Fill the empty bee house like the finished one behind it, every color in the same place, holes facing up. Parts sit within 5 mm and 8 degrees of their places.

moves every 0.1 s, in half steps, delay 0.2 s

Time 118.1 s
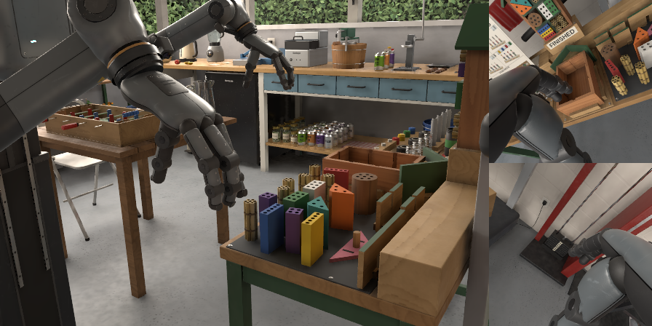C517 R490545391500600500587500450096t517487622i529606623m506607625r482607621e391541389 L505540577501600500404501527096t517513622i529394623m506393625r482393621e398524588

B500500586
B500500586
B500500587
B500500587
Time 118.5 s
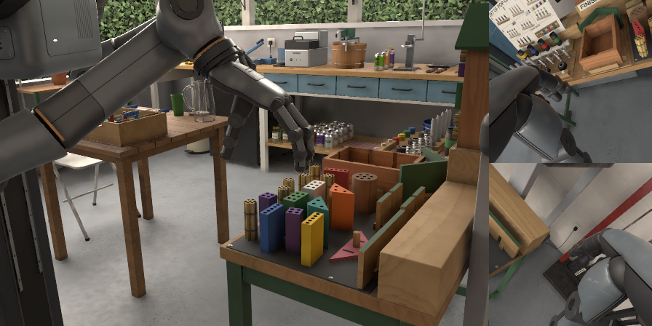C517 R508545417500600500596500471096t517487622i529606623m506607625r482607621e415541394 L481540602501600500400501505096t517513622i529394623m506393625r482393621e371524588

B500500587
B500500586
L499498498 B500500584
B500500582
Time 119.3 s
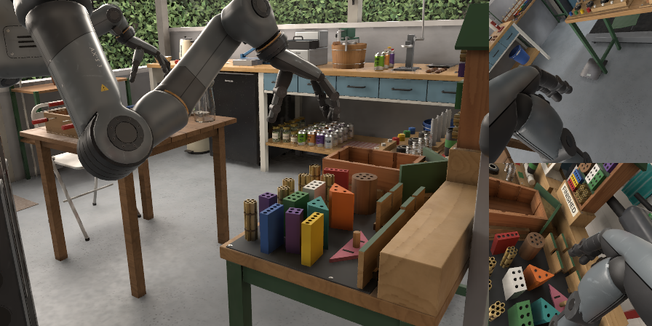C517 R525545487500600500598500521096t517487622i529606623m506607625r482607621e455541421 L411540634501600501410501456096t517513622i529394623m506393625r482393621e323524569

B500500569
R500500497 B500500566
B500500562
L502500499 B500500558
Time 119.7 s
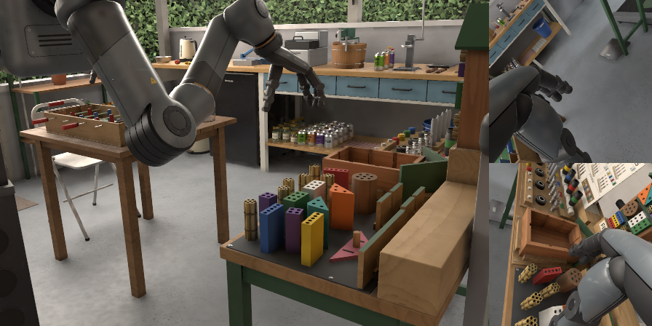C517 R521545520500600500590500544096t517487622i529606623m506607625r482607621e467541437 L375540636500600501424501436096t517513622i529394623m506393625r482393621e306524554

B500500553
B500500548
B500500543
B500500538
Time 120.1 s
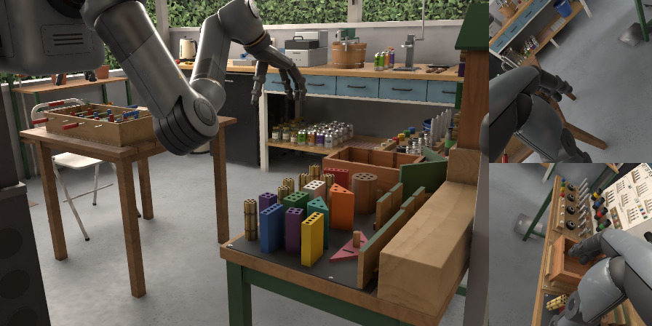C517 R513545542500600500581500558096t517487622i529606623m506607625r482607621e473541452 L350540633500600501435501424096t517513622i529394623m506393625r482393621e296524540

B500500533
R500500497 B500500528
L503500500 B500500523
R502500499 B500500517
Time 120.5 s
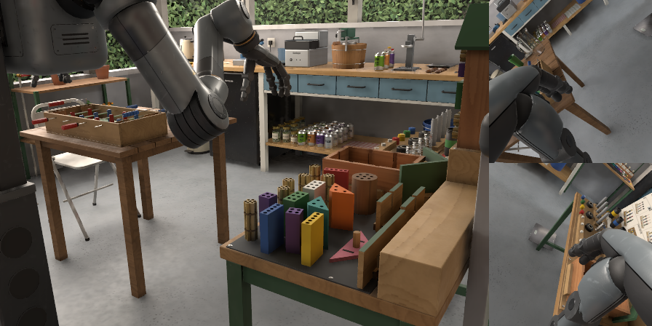C517 R506545555500600500575500567096t517487622i529606623m506607625r482607621e476541461 L335540628500600501444501417096t517513622i529394623m506393625r482393621e291524531

R502500499 L503498500 B500500511
B500500505
hold
L500500500
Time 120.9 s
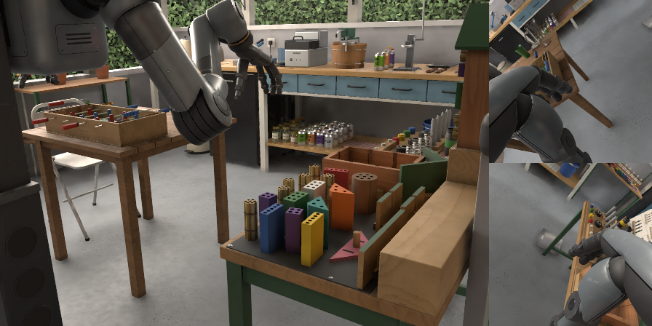C517 R504545560500600500572500569096t517487622i529606623m506607625r482607621e477541464 L330540627500600501447501415096t517513622i529394623m506393625r482393621e289524527

hold
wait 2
B505500500
B512500500
B520500500
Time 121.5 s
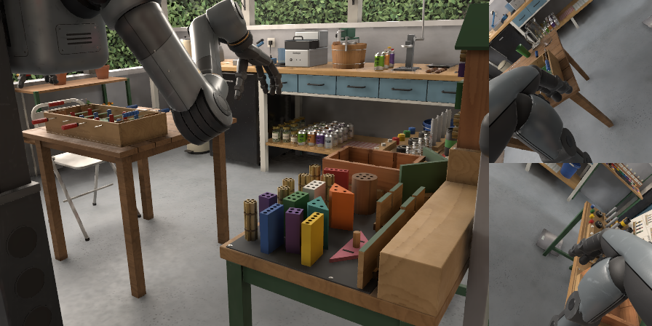C517 R504545560500600500572500569096t517487622i529606623m506607625r482607621e478541465 L330540627500600501447501415096t517513622i529394623m506393625r482393621e289524528

B527500500
B535500500
B542500501
B548500501
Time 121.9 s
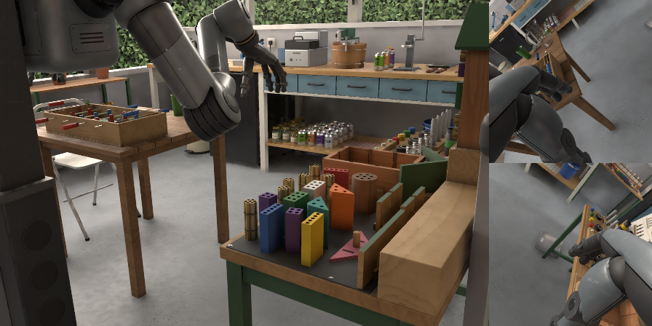C517 R510545570500600500572500569096t517487622i529606623m506607625r482607621e484541474 L336540637500600501447501415096t517513622i529394623m506393625r482393621e295524538

B553500500
B558500500
B563500500
B566500500
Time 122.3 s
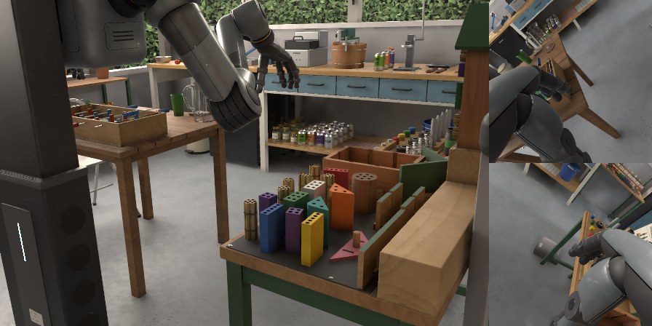C517 R522545589500600500572500569096t517487622i529606623m506607625r482607621e496541494 L348540656500600501447501415096t517513622i529394623m506393625r482393621e308524557

B569500500
B570500500
B571500501
B571500501
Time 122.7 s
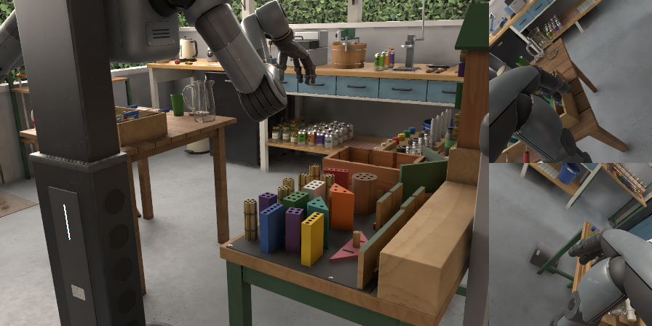C517 R538545615500600500572500569096t517487622i529606623m506607625r482607621e512541519 L364540681500600501447501415096t517513622i529394623m506393625r482393621e323524582

B570500500
B567500500
B565500500
B561500500
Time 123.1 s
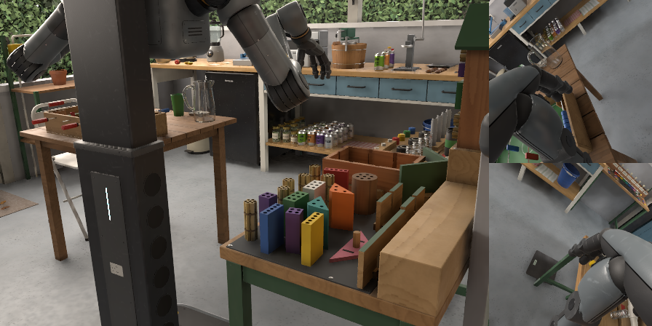C517 R555545641500600500572500569096t517487622i529606623m506607625r482607621e528541545 L380540708500600501447501415096t517513622i529394623m506393625r482393621e340524608

B557500500
B551500500
B546500500
B539500500
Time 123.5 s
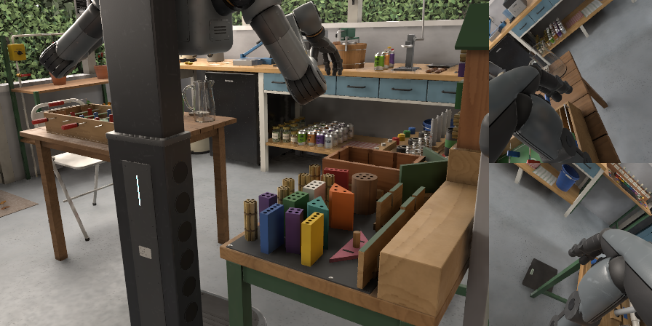C517 R569545665500600500572500569096t517487622i529606623m506607625r482607621e541541567 L395540731500600501447500415096t517513622i529394623m506393625r482393621e353524629

B533500500
B525500500
B517500500
B509500500
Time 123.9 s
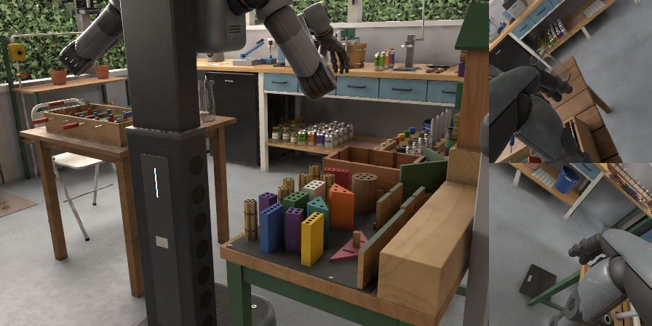C517 R576545675500600500572500569096t517487622i529606623m506607625r482607621e549541579 L402540742500600501447500415096t517513622i529394623m506393625r482393621e361524642

B503500499
B500500494
B500500487
B500500478
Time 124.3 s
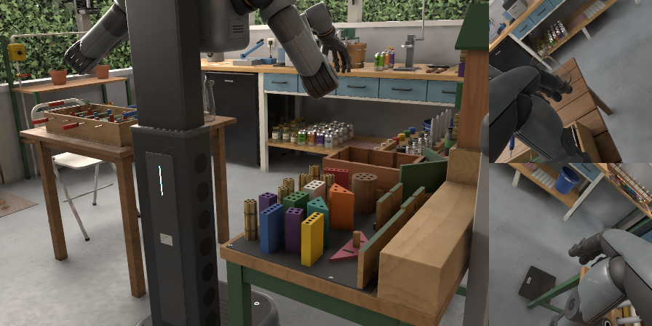C517 R577545676500600500572500569096t517487622i529606623m506607625r482607621e550541581 L403540743500600501447501415096t517513622i529394623m506393625r482393621e362524644

R503502500 L504500502 B500500470
B500500463
B500500457
R500498497 L502500499 B500500452
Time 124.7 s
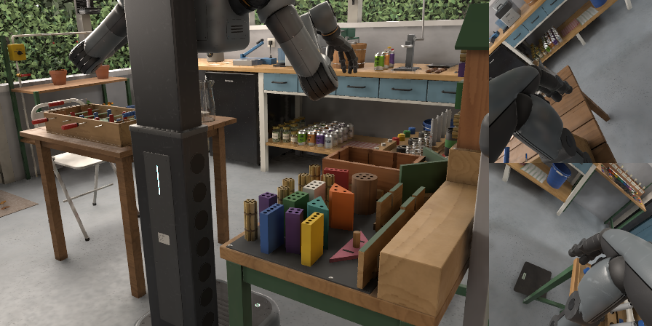C517 R583545666500600500578500563096t517487622i529606623m506607625r482607621e548541573 L415540748500600501440501420096t517513622i529394623m506393625r482393621e366524652

B500500446
R502500499 B500500440
B500500435
L502498499 B500500431
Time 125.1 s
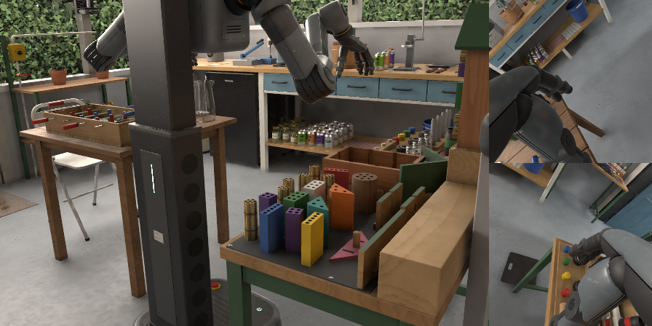C517 R592545644500600500587500550096t517487622i529606623m506607625r482607621e543541558 L439540752500600501428501431096t517513622i529394623m506393625r482393621e376524666

L502498499 B500500426
B500500423
B500500420
B500500418
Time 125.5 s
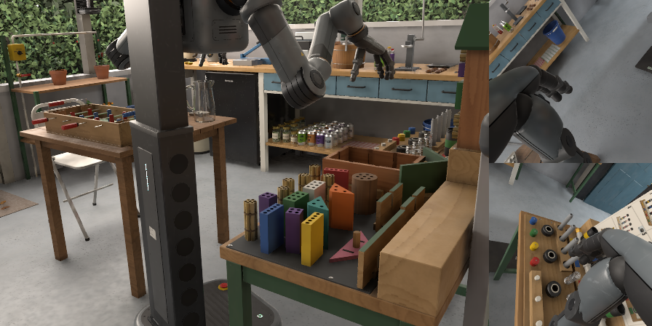C517 R598545614500600500596500529096t517487622i529606623m506607625r482607621e531541541 L473540752500600501414501448096t517513622i529394623m506393625r482393621e392524683

R499500498 B500500416
B500500415
B500500416
B500500416
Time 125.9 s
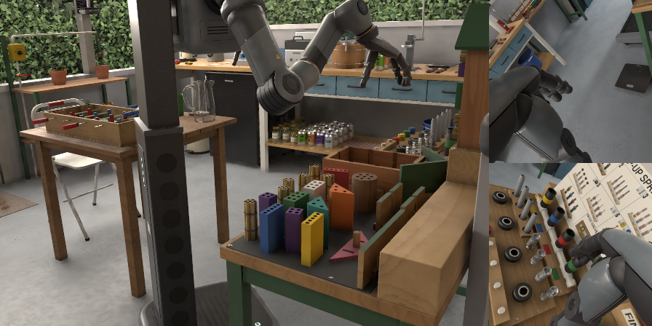C517 R596545574500600500600500502096t517487622i529606623m506607625r482607621e514541524 L515540742501600500403501474096t517513622i529394623m506393625r482393621e414524696

R500500500 B500500418
B500500419
B500500423
B500500425
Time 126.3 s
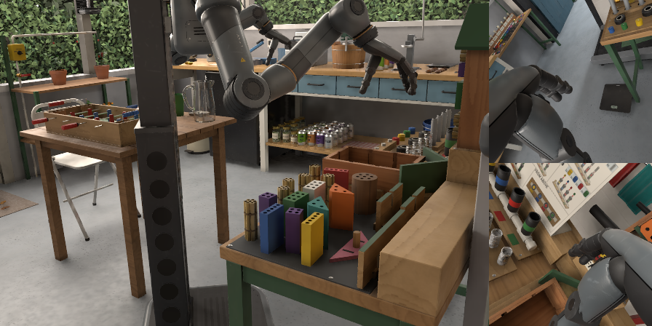C517 R587545544500600500598500480096t517487622i529606623m506607625r482607621e493541513 L544540726501600500400501496096t517513622i529394623m506393625r482393621e439524704

B500500429
B500500434
B500500440
B500500445
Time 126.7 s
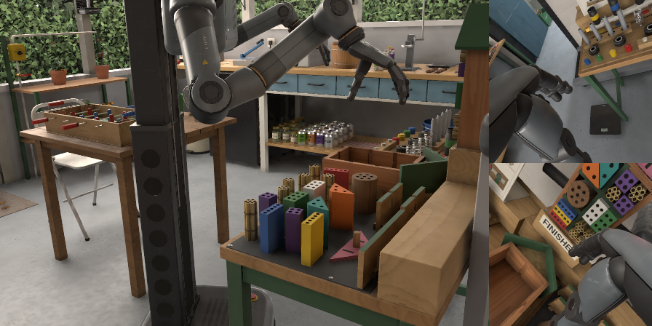C517 R571545518500600500591500459096t517487622i529606623m506607625r482607621e473541507 L569540704501600500402501518096t517513622i529394623m506393625r482393621e461524705

R501500502 L498500501 B500500451
B500500457
B500500464
B500500471
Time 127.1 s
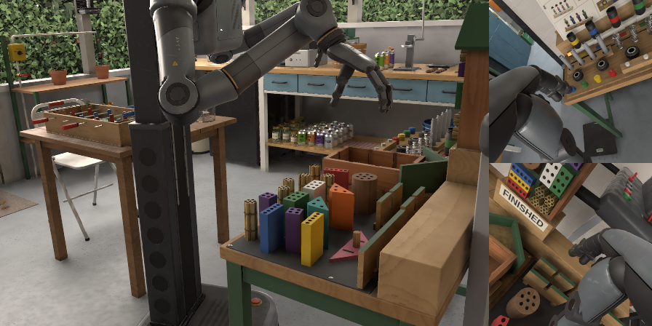C517 R556545500500600500583500445096t517487622i529606623m506607625r482607621e458541506 L584540684501600500406501534096t517513622i529394623m506393625r482393621e477524704

L500500503 B500500478
R501500502 B500500485
R502500503 L498500504 B500500492
L498500501
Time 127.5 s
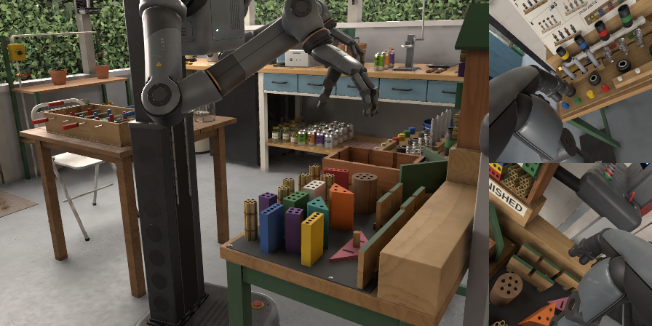C517 R550545494500600500580500440096t517487622i529606623m506607625r482607621e452541506 L589540677501600500408501539096t517513622i529394623m506393625r482393621e485524702

hold
hold
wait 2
Rr501490501
Rr504458495
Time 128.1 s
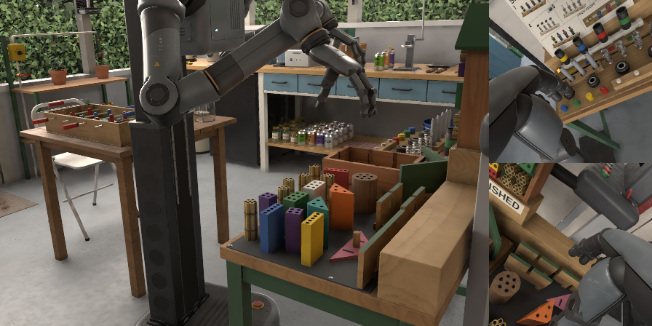C517 R550545494500600500580500440096t517487622i529606623m506607625r482607621e451541506 L589540677501600500408501540096t517513622i529394623m506393625r482393621e485524702

Rr505437468
Rr503450449
Rr501479455
hold
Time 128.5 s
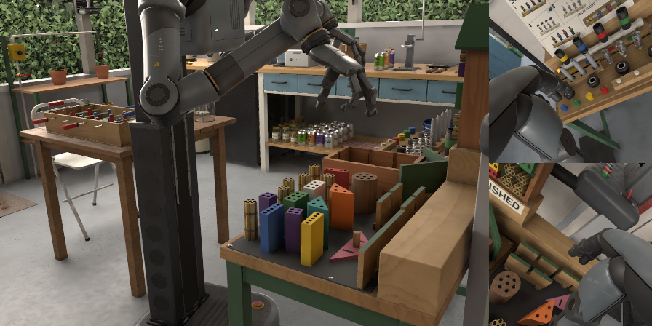C517 R550545494500600500580500440096t517487622i529606623m506607625r487543590e452541506 L589540677501600500408501539096t517513622i529394623m506393625r482393621e485524702

Rr500500493
Lm500501500r500501500
R512514496t500506502i499494501m500494500r500500499 L504504482497504500500t500495502i499506501m500506500r501506500
R532538489t500511502i499489501m500488500 L511508455494510499500t500489502i499511501m500512500r501511500
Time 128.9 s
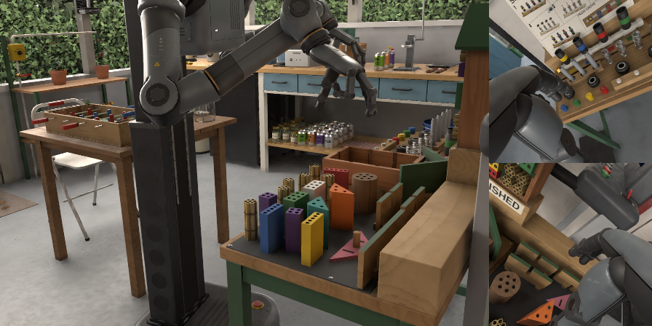C517 R550545494500600500580500440096t517487622i529606624m506607625r487540567e452541506 L589540677501600500408501540096t517513622i529394624m506394625r482394621e485524702

R551560485t500512501i499489500m500488500 L518512430490518500500i499511501m500512500r501512500
R565574480t500512500i499488500m500488500 L521516413486524501500t500489500i499512500m500512500r501512500
R569580479t500510500i499488500m500488500 L521518410484528502500t500490500i499512500m500512500r501512500
R570580481t500511500i499487500m500488500 L520516416483530500500t500490500i499511500m500512500r501512500
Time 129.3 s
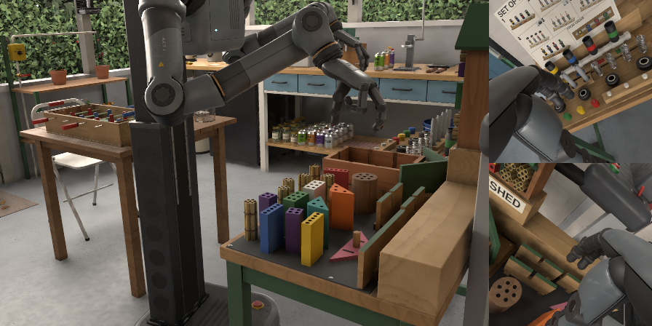C517 R562559491499600500580501440071t517503624i527590625m506591625r487540567e456541507 L593543660500600491415505553072t517499624i527410625m506409625r484410621e491526701

R563584484t500513500i499488500m500488500 L518516423480530500500t500489500i499511500m500512500r501512500
R554590485t500511500i499488500m500488500 L517514425480530500500t500490500i499512500m500512500r501512500
R537584490t500510500i499488500m500488500 L517514428483530500500t500490500i499512500m500512500r501512500
R519574496t500509500i499488500m500488500 L516514431483530500500t500491500i499513500m500512500r501512500
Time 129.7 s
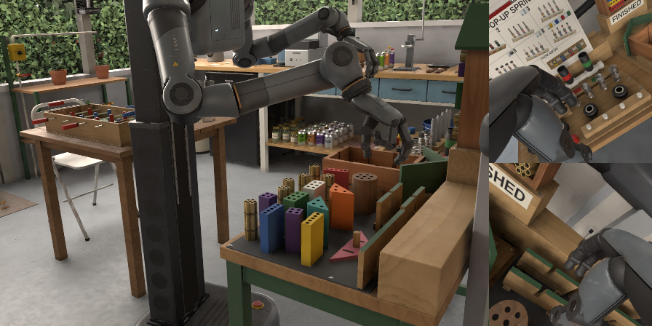C517 R574578487499600500580501440042t517516624i526574625m506575625r487540567e465541508 L597546643496598478429513570044t517486624i526425625m506425625r485425621e501529698

R506548498t500510500i500495500m500495500 L516514431481530501500t500490500i499513500m500512500r501512500
R498520501t500509500i500496500m500495500 L516512431480530500500t500489500i499506500m500505500r500506500
Rt500503499i500497499m500497499r500500499 L516514431482530499500t500488500i500504500m500505500r500505500
Rt501510497i499492498m500492498r500500497 L517514428483530500500t500497499i500504499m500502499
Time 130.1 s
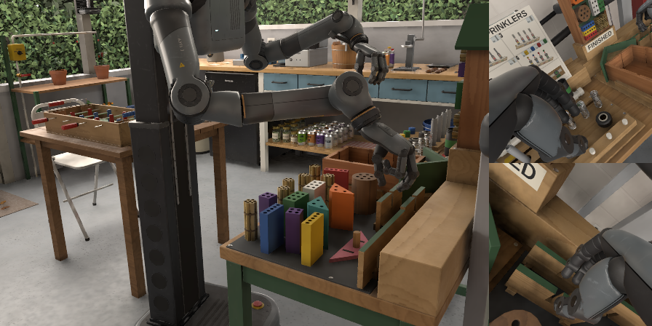C517 R576586487500600500580500440022t517527624i525565625m506566625r487540567e466542510 L601549627490594467447523582019t517474624i525438625m506437625r486437621e512531693

Rt500501500i500499500m500499500r500500499 L519516424483530500500t501490496i499508497m500506498
Rt500507499i500498500m500498500r500500499 L521516420483530500500t500498500i500501500m500501500
Rt499497501i500503501m500502501r500500502 L522516415483528500500t500492499i500502500m500501500
Rt499498501 L523518409483528500500t501488497i500505498m500502499
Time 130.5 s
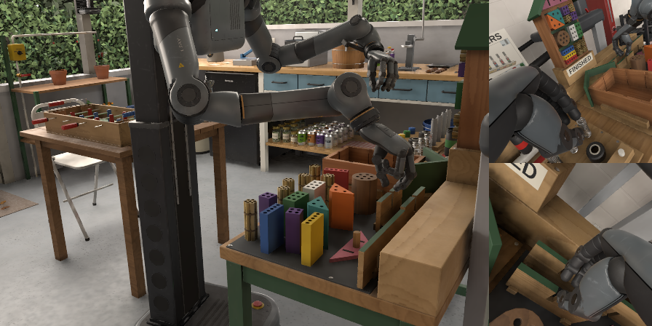C517 R576586487500600500580500440012t517533623i525561624m506562624r487540565e466542511 L605553610481589459467534588008t517466623i524443624m506441624r486440621e525533683

L518516417486524501500t499501501i500498501m500499501
L515512432490516500500i500495501m500499501
L509508458494508499500t499507502
hold
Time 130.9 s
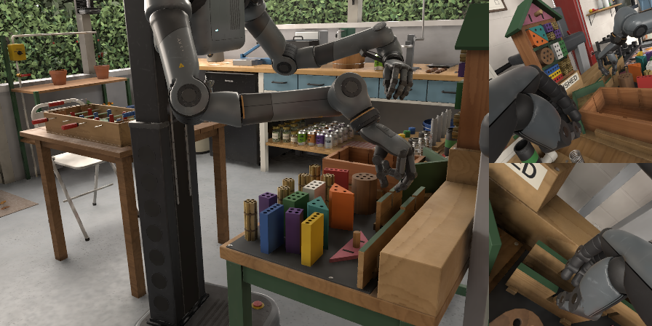C517 R576586487500600500580500440017t517530624i525563624m506564624r487540567e466542511 L609555594474585454480542589006t517464623i524442624m506440624r486440621e537533670

R501498502
hold
hold
R499510498t500498500i500503500m500503500 L502500499
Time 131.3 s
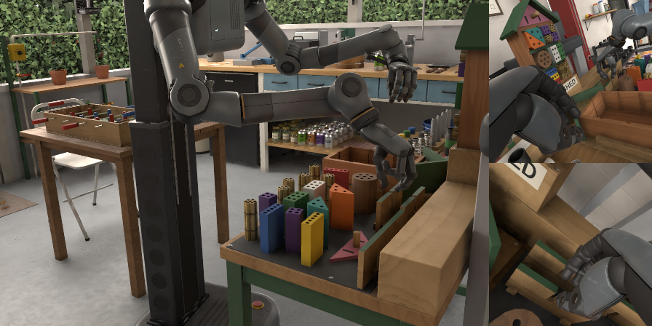C517 R576586487500600500580500440017t517530624i525563625m506564624r487540567e467542511 L609556593473584454481543588010t517466623i525440624m506440625r486440621e538533668

R496524498 L500500497
R496530501499498498500m500502500
R497528500e494500499
R497518500e498498497
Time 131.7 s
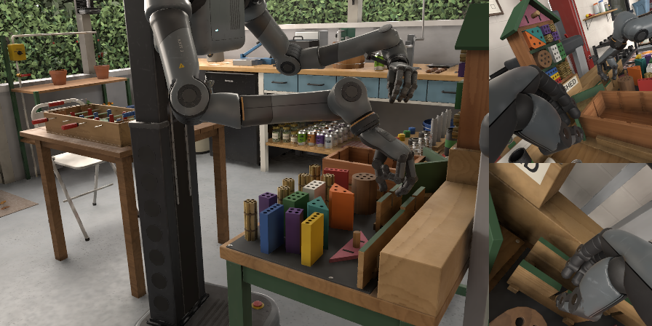C517 R576590487500600500580500440022t516528624i525566625m506566625r487540567e466542511 L609556592473585454481543588010t517466623i525440624m506440625r486440621e538533668

R500508500
hold
hold
Rt500502500
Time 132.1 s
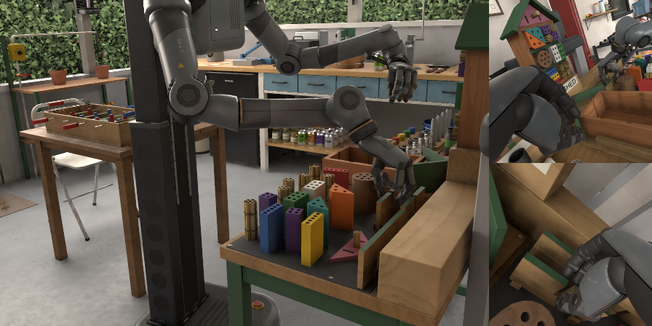C517 R576593487501600500580499440022t516528624i525566625m506566625r487540567e466542511 L609556592473585454481543588010t517466623i525440624m506440625r486440621e538533668

Rt500506500i500495500m500495500
Rt500506500
Rt500506500i500495500m500495500
Rt500505500i500495500m500495500
Rt500505500i500495500m500495500
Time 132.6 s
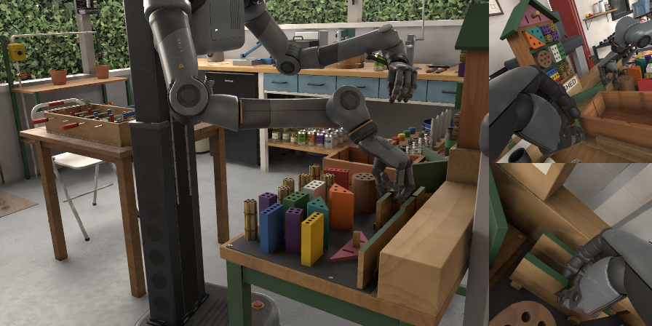C517 R575593487501600500580499440010t516535624i525561625m506561625r487540567e466542511 L609556592473585454481543588010t517466623i525440624m506440625r486440621e538533668

Rt500505500i500495500m500495500
Rt500502499i500499499m500499499
Rt501506498i500498499m500498499r500500499
Rt501510496i500497498m500497498r500500497
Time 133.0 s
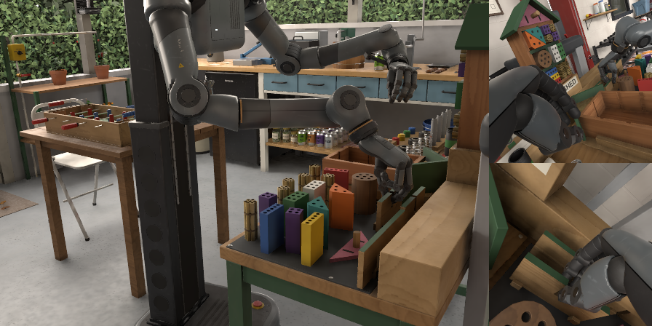C517 R575593487501600500580499440005t516536625i524558625m506558625r487540567e466542511 L609556592473585454481543588010t517466623i525440624m506440625r486440621e538533668

Rt501512496i500495499m500495498
Ri500495498r500500497
Rt501506498i500496499m500496498r500500497
R500486500r500500497
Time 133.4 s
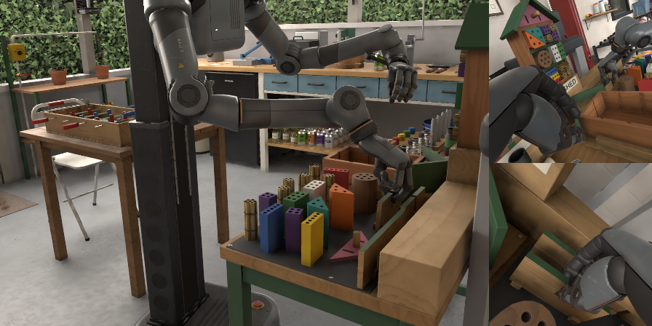C517 R575593487501600500580499440003t517538623i524558625m506558625r487540564e466542511 L609556592473585454481543588010t517466623i525440624m506440625r486440621e538533668

R500466500r500500497
R499440498m500497499r500500497
R500412500
R501398504t501508498r500501498
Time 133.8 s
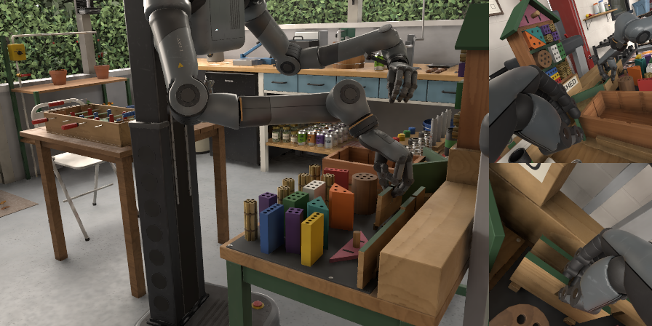C517 R575586487501600500580499440004t517538623i524558625m506558624r487540560e465542510 L609556592473585454481543588010t517466623i525440624m506440625r486440621e538533668

R503398510501500502500
R512422536500500503500t501509497m500496498r500501499
R522460573499500506500i500495498m500495498r500501499e537498513
R529488598499500506500t501510497r500501499e541502525
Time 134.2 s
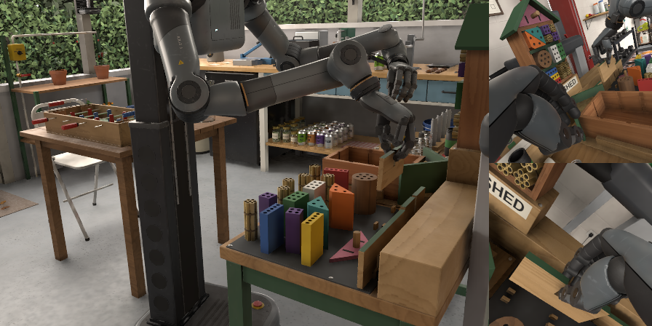C517 R576566490500600500580500440004t517538624i524558625m506558625r487541558e469540508 L609556592473585454481543588010t517466623i525440624m506440625r486440621e538533668

R532498605499500506500r500501499
R530502605499500506500 L500500503
R528504603501500504500 L500500500
R527504601501500504500e546496536
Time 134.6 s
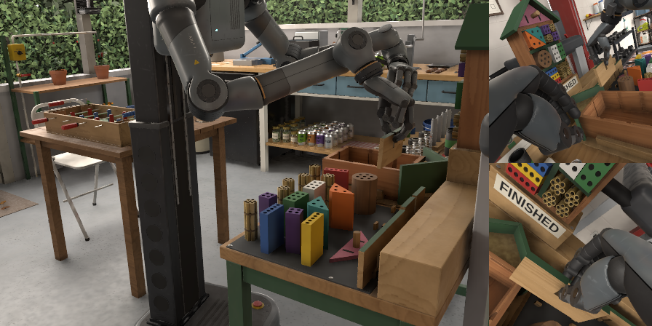C517 R583565512496600499580502440003t517538624i524558624m506558625r486543557e478540515 L609556592473585454481543588010t517466623i525440624m506440625r486440621e538533668

R528504603e549482513
R525512585500500503500e542476496
R517526557e527484500
R507526530
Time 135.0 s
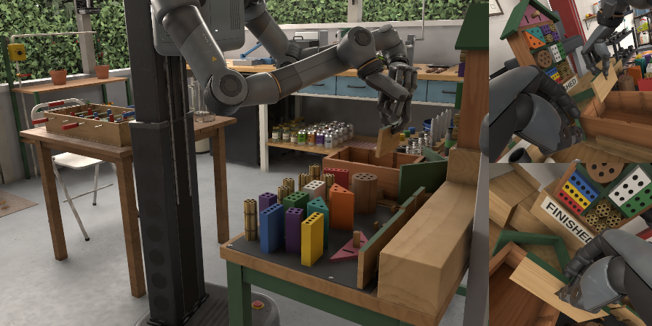C517 R589567535493600498580504440003t517538624i524558624m506558625r486543557e488537519 L609556592473585454481543588010t517466623i525440624m506440625r486440621e538533668

R501512512t500508497i500496499m500496498
Rt500506498
hold
Rm500497498r500499501
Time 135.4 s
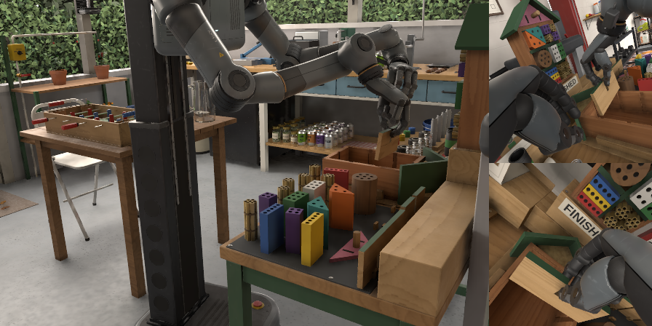C517 R589570538493600499580505440003t516538623i524558624m506558624r486543557e490537521 L609556592473585454481543588010t517466623i525440624m506440625r486440621e538533668

Rt501507498i500497499
hold
Rr500499501
hold
